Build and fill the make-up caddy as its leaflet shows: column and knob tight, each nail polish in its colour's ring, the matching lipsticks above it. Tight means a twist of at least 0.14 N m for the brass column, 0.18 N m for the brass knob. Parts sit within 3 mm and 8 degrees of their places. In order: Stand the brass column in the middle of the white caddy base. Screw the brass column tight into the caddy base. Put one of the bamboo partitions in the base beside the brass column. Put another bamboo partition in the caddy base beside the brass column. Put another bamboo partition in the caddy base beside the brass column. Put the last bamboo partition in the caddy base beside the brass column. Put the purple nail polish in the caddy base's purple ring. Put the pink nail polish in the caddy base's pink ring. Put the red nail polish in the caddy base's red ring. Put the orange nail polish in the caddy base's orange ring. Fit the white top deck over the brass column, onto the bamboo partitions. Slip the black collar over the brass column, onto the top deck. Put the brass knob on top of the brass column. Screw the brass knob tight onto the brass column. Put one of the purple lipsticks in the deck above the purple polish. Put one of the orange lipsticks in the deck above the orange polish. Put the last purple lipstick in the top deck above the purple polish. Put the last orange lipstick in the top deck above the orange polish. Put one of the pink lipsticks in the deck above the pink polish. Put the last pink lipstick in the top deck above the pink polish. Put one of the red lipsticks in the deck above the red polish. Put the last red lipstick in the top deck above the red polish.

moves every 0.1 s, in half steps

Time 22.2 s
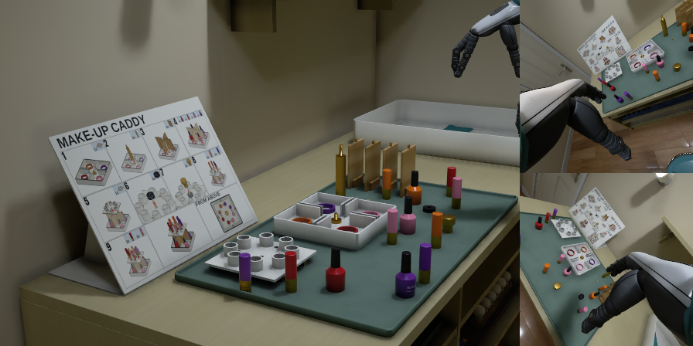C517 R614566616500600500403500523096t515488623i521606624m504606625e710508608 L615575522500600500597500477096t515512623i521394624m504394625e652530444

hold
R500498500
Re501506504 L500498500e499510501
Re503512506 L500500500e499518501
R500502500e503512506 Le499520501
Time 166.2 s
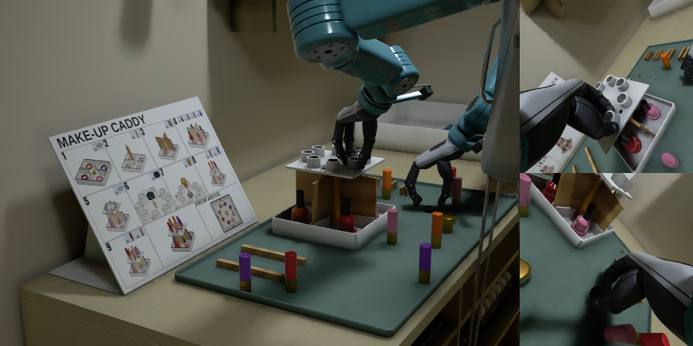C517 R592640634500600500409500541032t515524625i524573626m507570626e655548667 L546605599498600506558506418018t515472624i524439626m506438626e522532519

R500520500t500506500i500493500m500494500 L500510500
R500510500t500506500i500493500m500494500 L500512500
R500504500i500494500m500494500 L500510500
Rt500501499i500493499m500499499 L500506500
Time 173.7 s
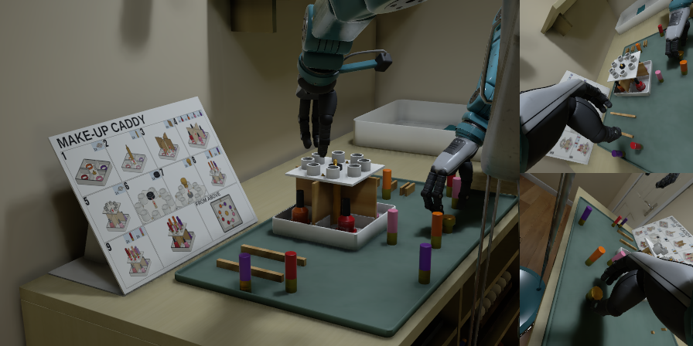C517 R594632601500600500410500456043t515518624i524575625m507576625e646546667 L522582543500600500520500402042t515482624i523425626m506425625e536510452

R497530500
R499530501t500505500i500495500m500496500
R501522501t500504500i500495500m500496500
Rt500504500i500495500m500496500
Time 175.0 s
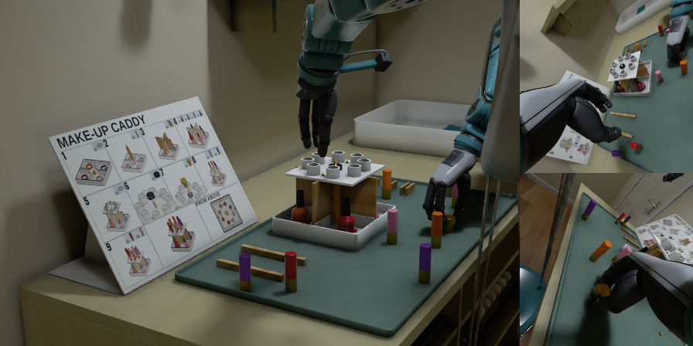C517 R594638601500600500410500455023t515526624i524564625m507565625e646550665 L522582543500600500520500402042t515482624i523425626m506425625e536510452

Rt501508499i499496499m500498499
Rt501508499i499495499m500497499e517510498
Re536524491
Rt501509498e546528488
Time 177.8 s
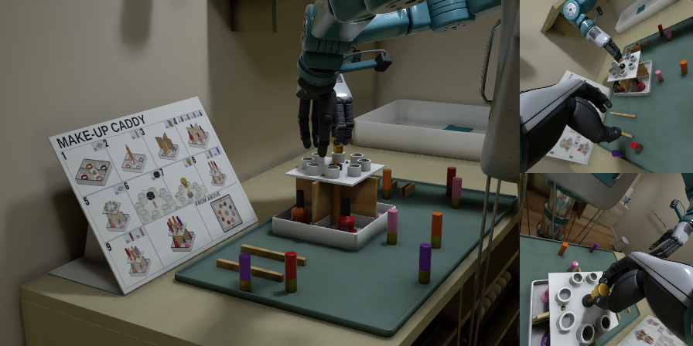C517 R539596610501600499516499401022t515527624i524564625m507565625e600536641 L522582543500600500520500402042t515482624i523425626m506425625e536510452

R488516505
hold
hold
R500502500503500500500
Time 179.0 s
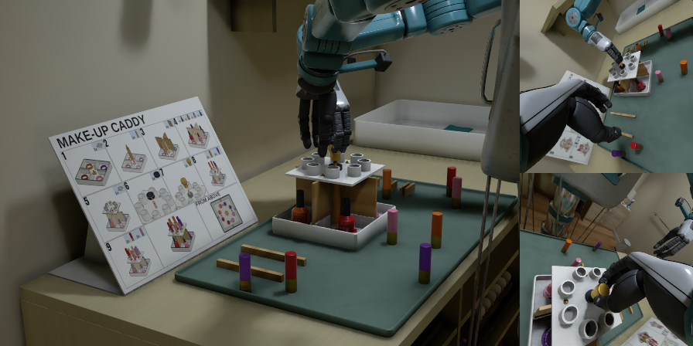C517 R538601611501600499520498402022t515527624i524564625m507565625e597537635 L522582543500600500520500402042t515482624i523425626m506425625e536510452

R500508500
hold
hold
R500500500
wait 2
R500502500t502515496i499491498m499494498
R500506500500504500500t502516496m499493498
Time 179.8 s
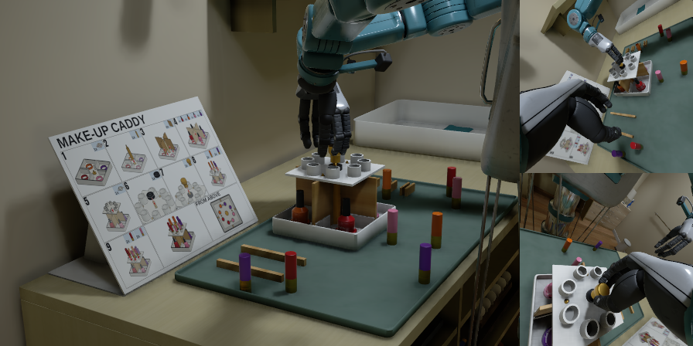C517 R538602611501600499520498402022t515527624i524564625m507565625e596537635 L522582543500600500520500402042t515482624i523425626m506425625e536510452

R500506500500530500500
R500502500500558500500
R501504501500584500500e579524585
R501504501500600500500
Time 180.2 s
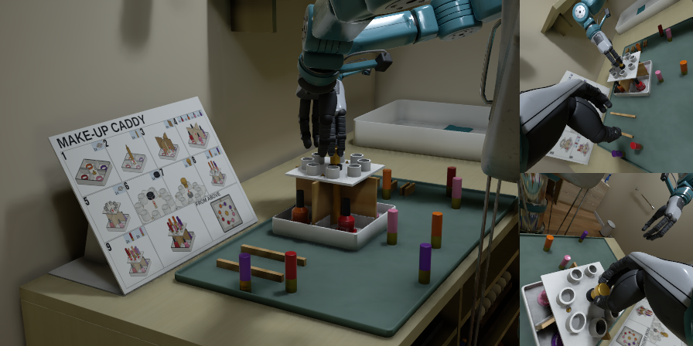C517 R538602611501600499481499402021t515528624i524564626m506564625e606541647 L522582543500600500520500402042t515482624i523425626m506425625e536510452

R503502500499598501500
R501502499499588501500
R501504499499582501500
R501504499499580501500
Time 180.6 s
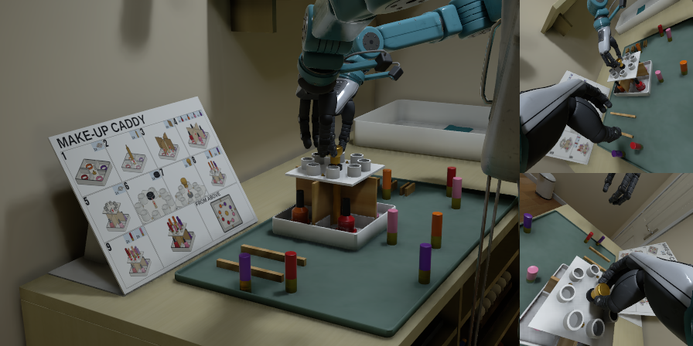C517 R538602611500600499424499435021t514528624i524564626m506565625e619542658 L522582543500600500520500402042t515482624i523425626m506425625e536510452

R503504497499580501500e527528502
R503504497499586501500t504516496i498491497
R500504497499598501500
R500502497500608500500
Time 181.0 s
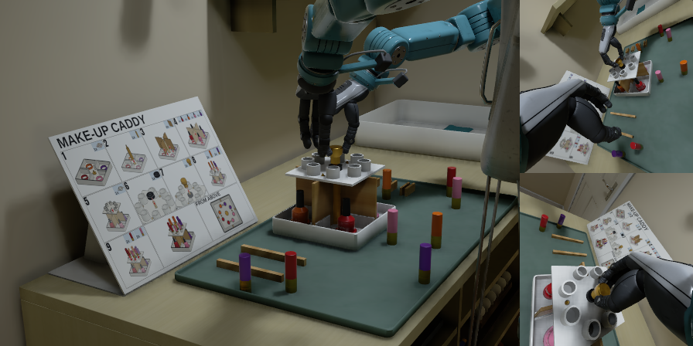C517 R538602610499600499401499484021t514528624i524564626m506565625e622550655 L522583543500600500520500402042t515482624i523425626m506425625e536510452

R500502497500610500500
R499502499501610501500
R499502499501612501500e450530410
R499502499501612501500
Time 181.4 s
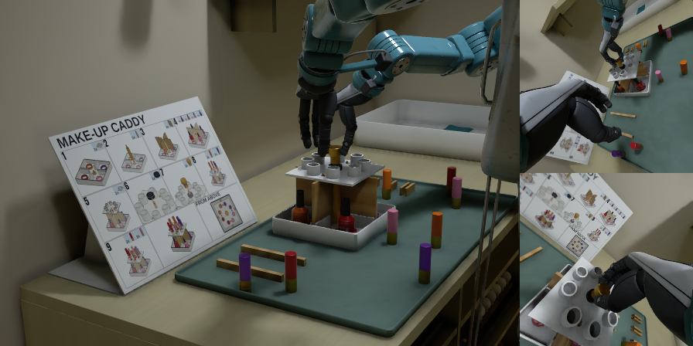C517 R537602610498600500427499568021t514528624i524564626m506565625e615559639 L522582543500600500520500402042t515482624i523425626m506425625e536510452

R500502497501610499500e440502403
R500504497501606499500e434476420
R499504496501598499500e430448439
R500502497501590499500e431428455
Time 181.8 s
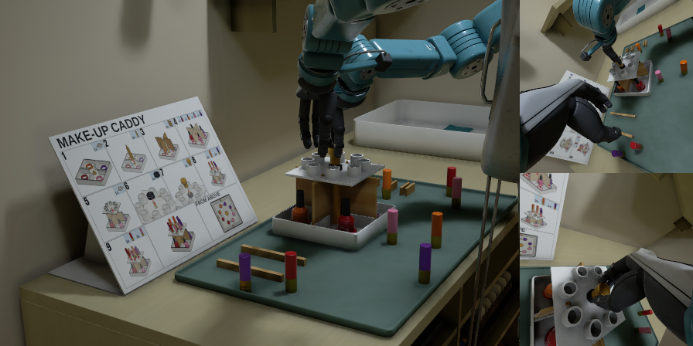C517 R537602610499600501496498600021t514528624i524564626m506565625e601555622 L522582543500600500520500402042t515482624i523425626m506425625e536510452

R499502499500578500500e443432460
R500502500500562500500e460452460
R501502499500534500500
R500502497500512500500
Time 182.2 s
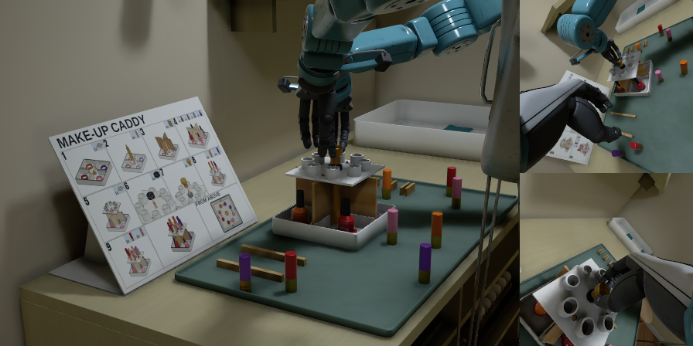C517 R537602610500600502539498592021t515528624i524564626m506565625e593544615 L522582543500600500520500402042t515482624i523425626m506425625e536510452

L500500500
Rt503514496i498489497m500492497
Rt502510498i499492498m500495498
Rt500503499i500498499m500498499
R500502500500498500500t500499500i500501500m500501500e497494506
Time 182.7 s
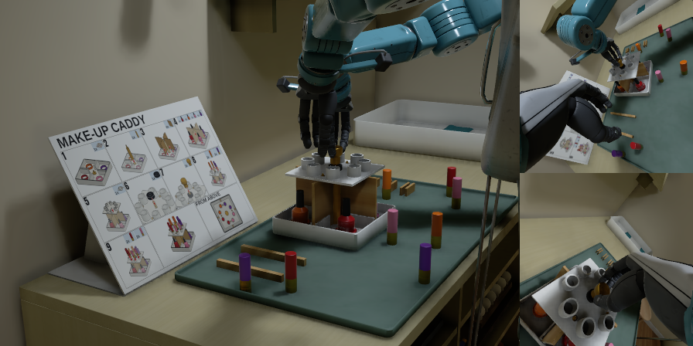C517 R537602610500600502540498592022t515528624i524565626m506565625e593544614 L522582543500600500520500402042t515482624i523425626m506425625e536510452

Rt500499500i500501500m500501500
R500502500497492500500t500498500i499502500m500502500
R500502500497466500500t500498500i500502500m500503500
R500502500497438500500t500494500i500507500m500506500
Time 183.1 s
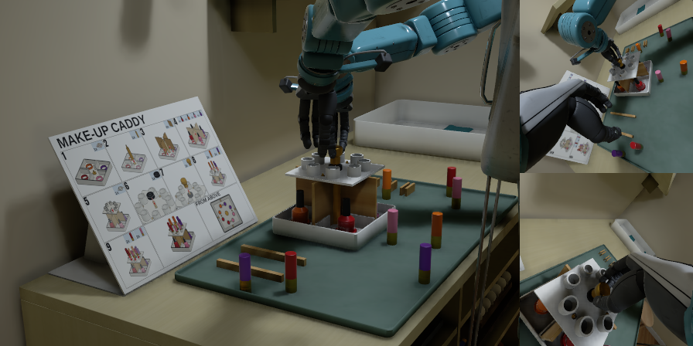C517 R537602610500600501534499594026t515526624i524567626m506568625e594544618 L522583543500600500520500402042t515482624i523425626m506425625e536510452

R501500501499414499500m500506500
R501500501499400499500i500504500m500503500e535488593
R501500501499394499500t500499500
R501500501499392499500i500499500
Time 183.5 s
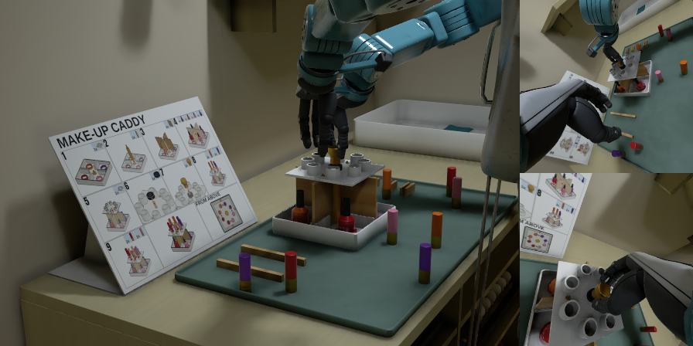C517 R538603610500600501460500591037t515521624i524573626m506573625e600543637 L522582543500600500520500402042t515482624i523425626m506425625e536510452

R500500500499392501500e546466588
R499500501499392501500
R499498501499392499500
R499498501499392499500e539454557
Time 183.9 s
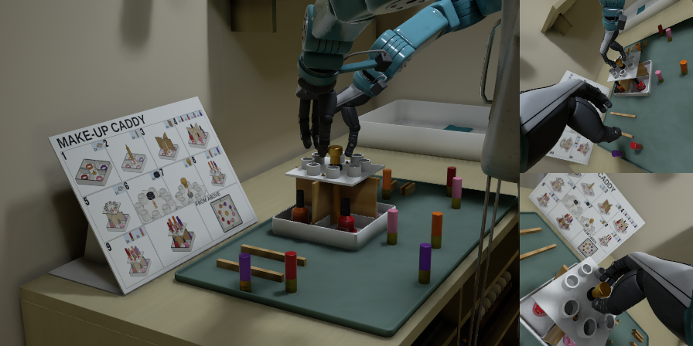C517 R538603610500600501406500533036t515521625i524572626m506573625e610536654 L522582543500600500520500402042t515482624i523425626m506425625e536510452

R500500500497396500500
R499500501497402500500e505438526
R496498501497422500500
R494494503499444501500m501500500
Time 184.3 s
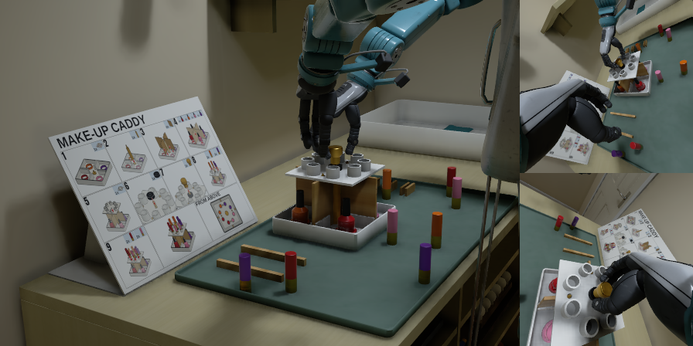C517 R538603610501600501407501464036t515521625i524572626m506573625e612524660 L522583543500600500520500402042t515482624i523425626m506425625e536510452

R496496501499452501500
R496498504499454501500
R494498503500454500500e502528496
R499500499500446500500e512566495
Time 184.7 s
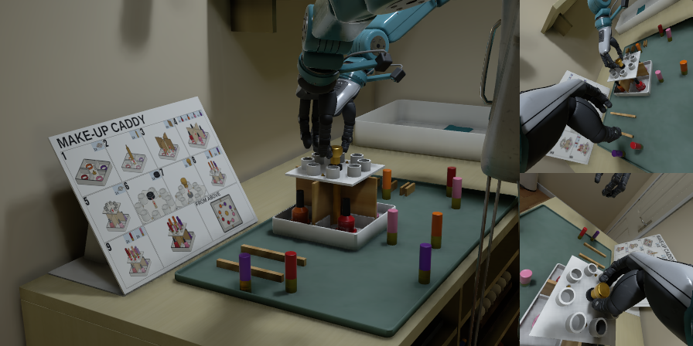C517 R537602611500600500425500434036t515521625i524572626m507573625e610521658 L522582543500600500520500402042t515482624i523425626m506425625e536510452

R500502500500438500500e508578485
R501500501500434500500e494568470
R500502500500420500500
R500502500501404501500
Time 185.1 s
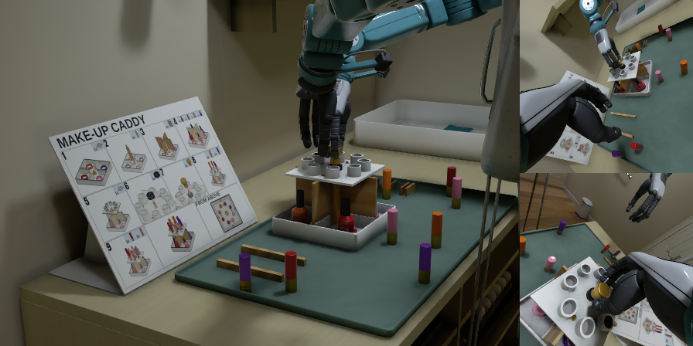C517 R537603611500600500466500406036t515521625i524572626m507573625e608535652 L522582543500600500520500402042t515482624i523425626m506425625e536510452

R500500497500410500500
R499498499500428500500
R500498500503456500500
hold
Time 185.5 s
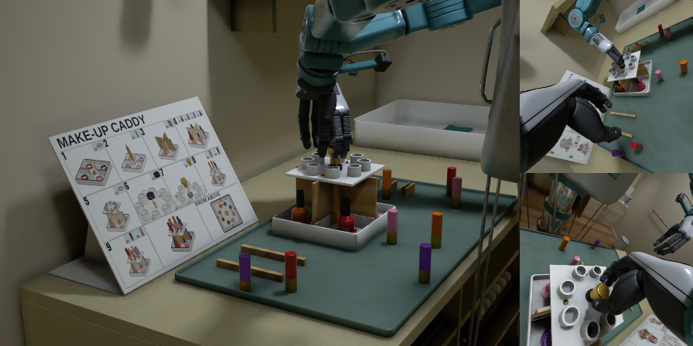C517 R538602610500600499518499402036t515521625i524572626m507573625e597535636 L522583543500600500520500402042t515482624i523425626m506425625e536510452

hold
hold
hold
R497500500500500500500t500505500i500494500m500496500
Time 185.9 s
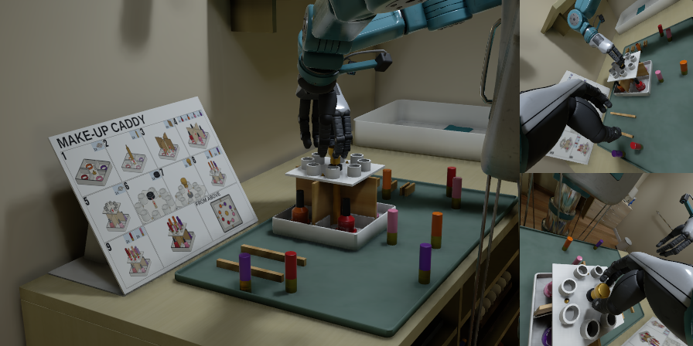C517 R538602610500600500519500402036t515521625i524572626m507573625e596535636 L522583543500600500520500402042t515482624i523425626m506425625e536510452

Ri500493500m500495500
Rt500505500i500493500m500495500
Rt500505500i500493500m500495500
R500500500500502500500t500499500m500495500
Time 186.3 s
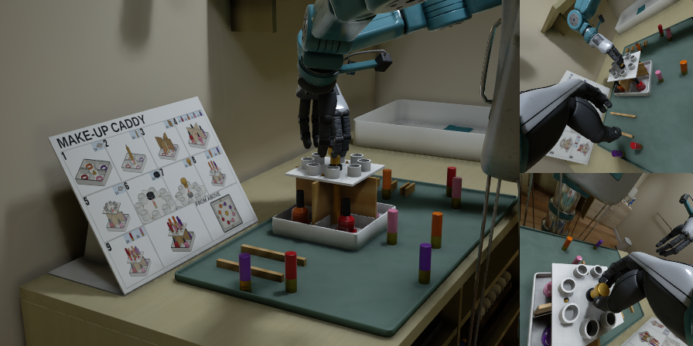C517 R537602610500600500520500402026t515525625i524565626m507567625e596535635 L522582543500600500520500402042t515482624i523425626m506425625e536510452

Rt500499500i499498499m500495500
Rm500495500
R501502501500506500500t501504499i499495499m499500500
R500502503500530500500t501510498i499492499m499498499
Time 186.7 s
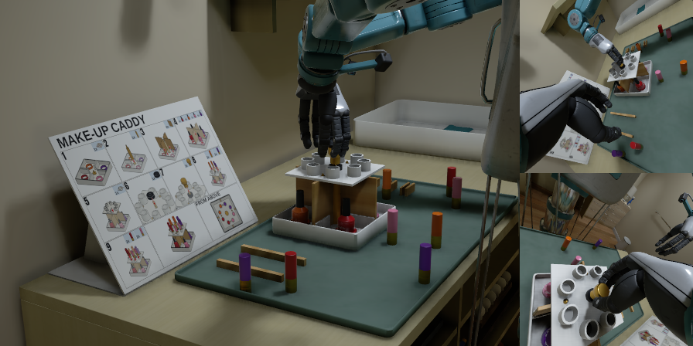C517 R537602610500600500517500401025t515524625i524564626m507563626e597535636 L522583543500600500520500402042t515482624i523425626m506425625e536510452

R500502503500558500500t501515497i499490498m499496498e551504573
R500502503500582500500t502518496i498489497m500493497
R500502503500596500500m500493497
R501502501500588500500i498489496e550474563
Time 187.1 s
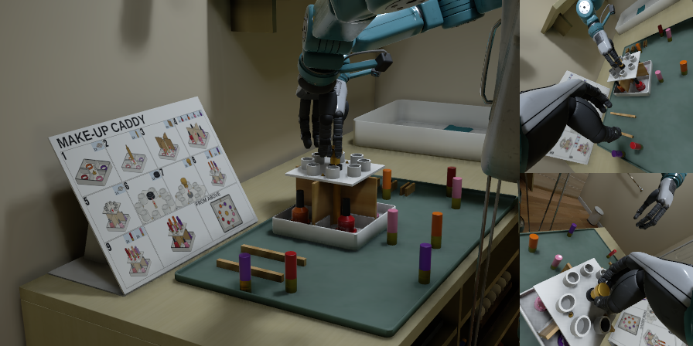C517 R537603611500600501463501407022t513527624i525563626m506563625e609535652 L522582543500600500520500402042t515482624i523425626m506425625e536510452

R501502501499574501500
R501502501499566501500
R501502501499562501500e501454516
R503502500500556500500
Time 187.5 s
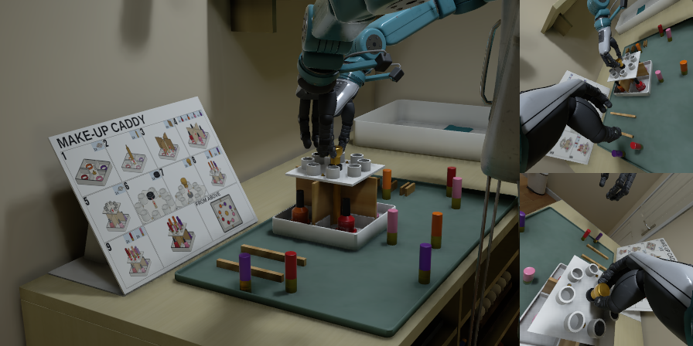C517 R537603611500600500422500437021t513527624i525563626m506563625e612526659 L522582543500600500520500402042t515482624i523425626m506425625e536510452

R501502499500554500500
R501502499500554500500t505516496
R503502500500564500500
R501502499500586500500
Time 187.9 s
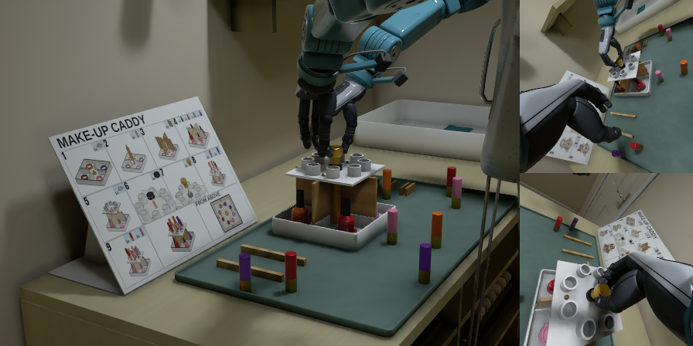C517 R537603611500600500403500475021t512527624i525563626m506564625e614529660 L522583543500600500520500402042t515482624i523425626m506425625e536510452

R501502499500604500500e489558467
R501502499500610500500
R500502497501610501500e457544436
R500500497501610501500t506516496i497489497
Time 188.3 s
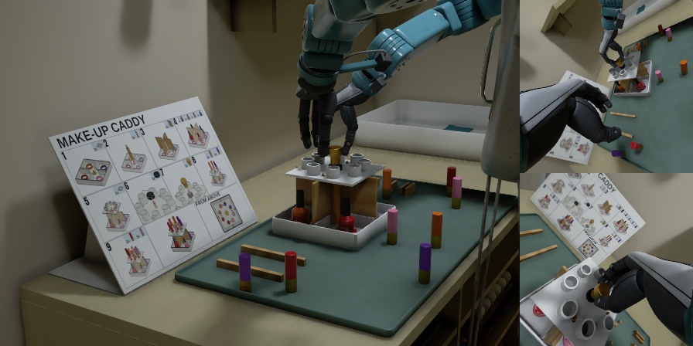C517 R537603611500600499414500551021t513527624i525563626m506564625e609540650 L522583543500600500520500402042t515482624i523425626m506425625e536510452

R500500497501610499500
R500500497501610499500e450528408
R500502497501610499500e450508408
R500502497501610499500e448486409
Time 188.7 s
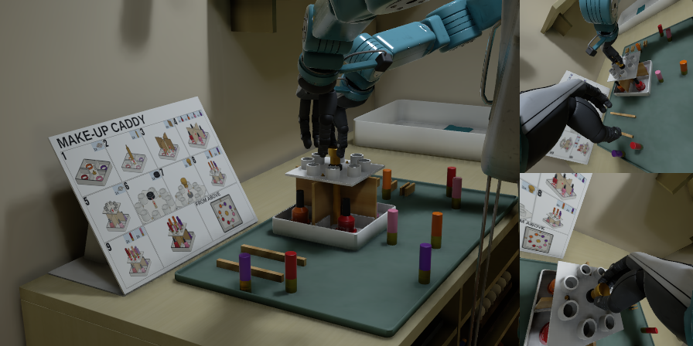C517 R537603611500600499478501598021t513527624i524563626m506563625e599545632 L522582543500600500520500402042t515482624i523425626m506425625e536510452

R500502497501600499500e452474416
R500500497501580499500e463474431
R500500497500554500500
R500500497500526500500
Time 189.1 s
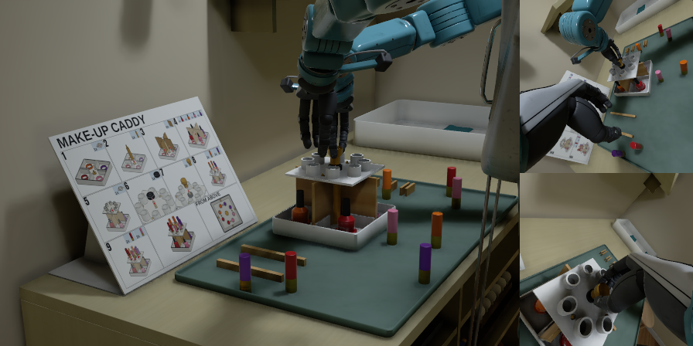C517 R538603611499600500537500593022t513527624i524563626m506563625e592541618 L522582543500600500520500402042t515482624i523425626m506425625e536510452

hold
R499502496499502499500
hold
hold
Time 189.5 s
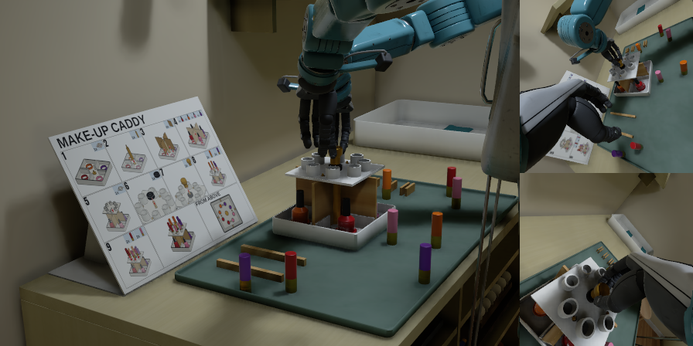C517 R538603611500600500540500592022t514527625i524563626m506564625e592541617 L522582543500600500520500402042t515482624i523425626m506425625e536510452

R499500499t503509498i499493498m500496498
R499500499500498500500t500501500i500499500m500499500
Rt500499500i500501500m500501500
R499502499500494500500t500498500i500502500m500501500
R499502499499470499500t500498500i499502500m500502500
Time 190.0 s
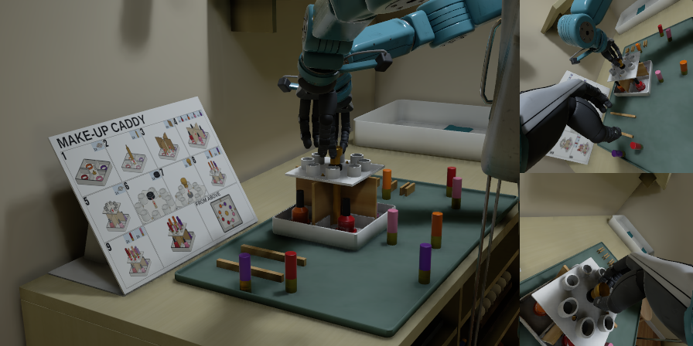C517 R538603611500600500538500592025t514525625i525566627m506565625e592541617 L522582543500600500520500402042t515482624i523425626m506425625e536510452

R499500499499442499500t500497500i499502500m500502500
R500500500500416500500t501494500i499509499m500507500e521490576
R500500500500400500500t501496500i500508499m500508500
R501500501500394500500t501498500i500505499m500506500
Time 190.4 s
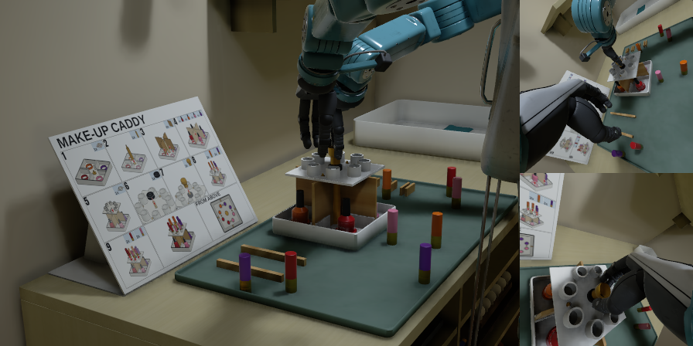C517 R537603611500600500481500598037t514521625i524573626m506572626e596539632 L522583543500600500520500402042t515482624i523425626m506425625e536510452

R500500500500392500500i500500499m500501500e538468588
R501500499499392499500t501501500i500498500
R500500500499392499500
R500500500499392499500e547460568
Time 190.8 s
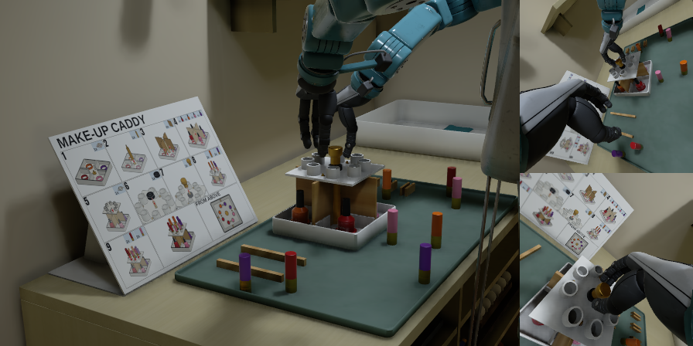C517 R537603610500600501416500554037t515521625i524573625m506573626e605533650 L522582543500600500520500402042t515482624i523425626m506425625e536510452

R500500500497392500500
R500500500497392500500e527444541
R499500501497396500500
R496496504499422501500
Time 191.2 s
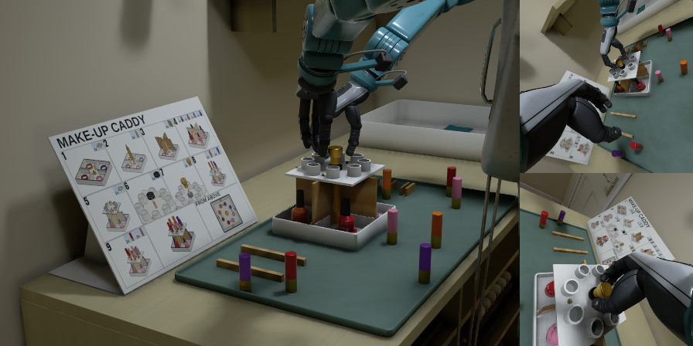C517 R538603610501600501403501476036t515521625i524572626m506573626e610521658 L522582543500600500520500402042t515482624i523425626m506425625e536510452

R494496503499450501500
R497498500497462500500e477456484
R497498503500466500500e481476485
R496498504501466501500
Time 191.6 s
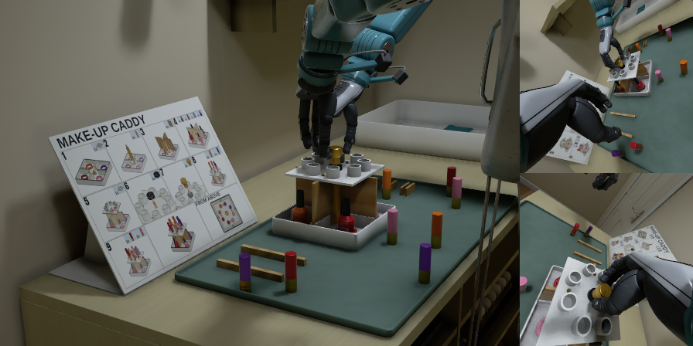C517 R538603611500600500416500446036t515521625i524572626m506573626e606512656 L522583543500600500520500402042t515482624i523425626m506425625e536510452

R497500500500462500500
R499502499500450500500e526586511
R500500500500440500500e523596498
R501500501500434500500e505582479
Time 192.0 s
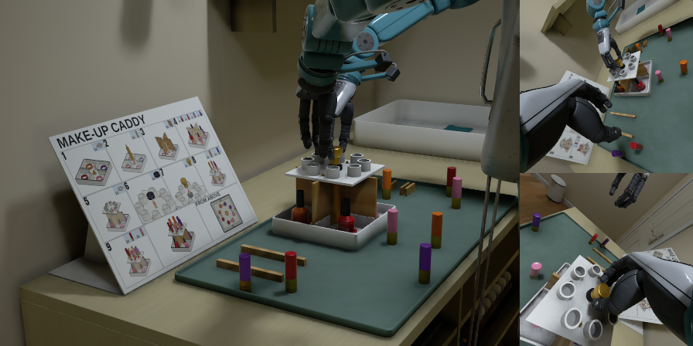C517 R537603610500600500435500424036t515521625i524572626m506573626e610527657 L522583543500600500520500402042t515482624i523425626m506425625e536510452

R501502501500420500500
R501502501500404500500
R499498499500408500500
R500498497500426500500
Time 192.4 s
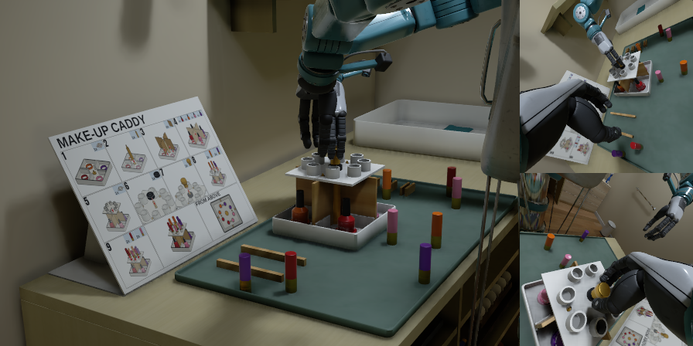C517 R538603611500600499492499400036t515521625i524572626m506573626e601535644 L522582543500600500520500402042t515482624i523425626m506425625e536510452

R499500499503454500500
R500500500503480500500
hold
hold
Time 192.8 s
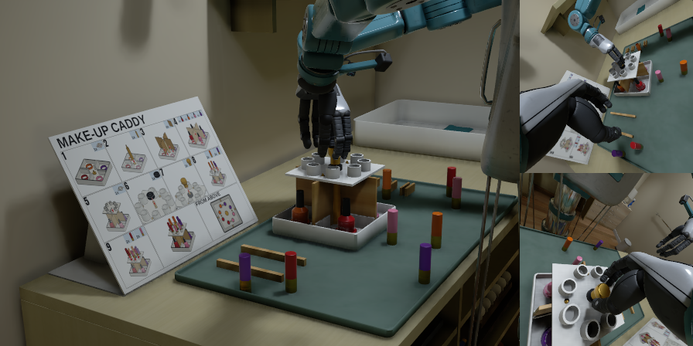C517 R538603610500600499520499402036t515521625i524572626m506573626e596535636 L522582543500600500520500402042t515482624i523425626m506425625e536510452

Rt500502500i500498500m500499500
R497500500t500506500i500494500m500495500
R497500500501502501500
Rt500505500i500494500m500495500
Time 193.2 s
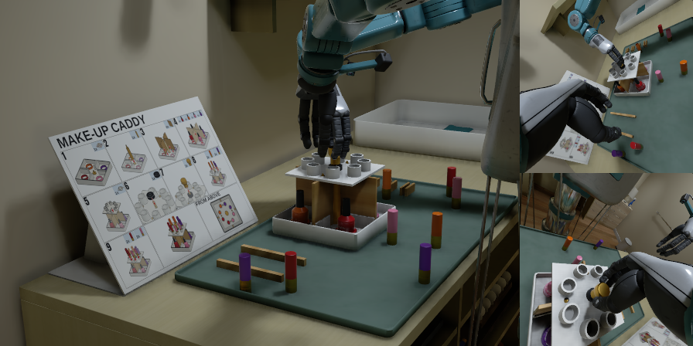C517 R537603610500600500519500402028t515525625i524568626m506569626e596535636 L522583543500600500520500402042t515482624i523425626m506425625e536510452

Rt500500499i500494500m500495500
Ri500494500m500495500
R500500500500502500500t500499500i500499500m500495500
R501500501500506500500m500494500
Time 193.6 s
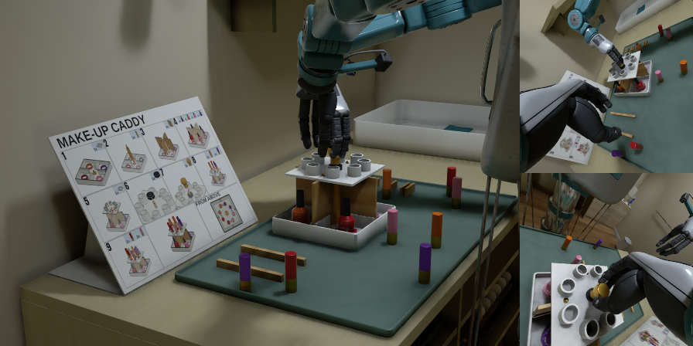C517 R537603610499600500519500402025t515524624i524564626m506564626e596535636 L522583543500600500520500402042t515482624i523425626m506425625e536510452

R500500503500530500500i500501499m500494500
R500500503500558500500t500506499i499494499m500498499e545500570
R501502504500582500500t501511497i499491498m500496497
R501502504500596500500t501517495i499488497m500493495e566484580
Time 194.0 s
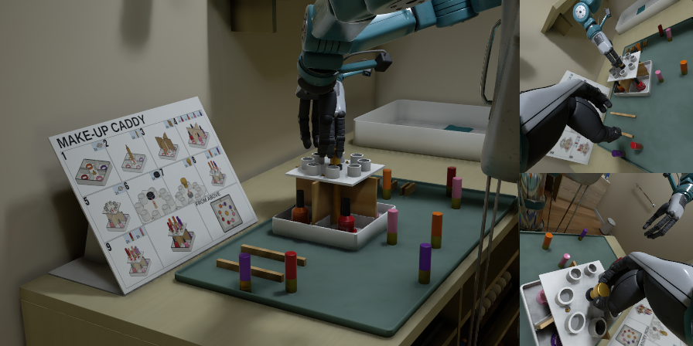C517 R537603610500600501481501402023t515525624i524564626m506563626e605535649 L522582543500600500520500402042t515482624i523425626m506425625e536510452

R501500501499586501500t502515496e549470561
R501500501499570501500i498489497
R501500501497560500500
R503500500497558500500t504514496
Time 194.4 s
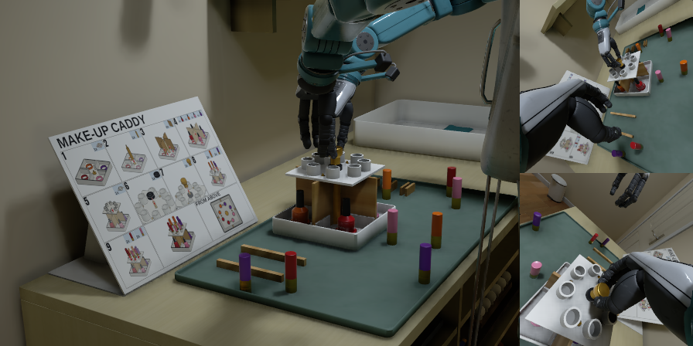C517 R537603611500600501432501427022t514526624i525563626m506563625e612528658 L522583543500600500520500402042t515482624i523425626m506425625e536510452

R503500500500556500500e505472512
R504500499500554500500
R503500497500554500500
R503502497500560500500
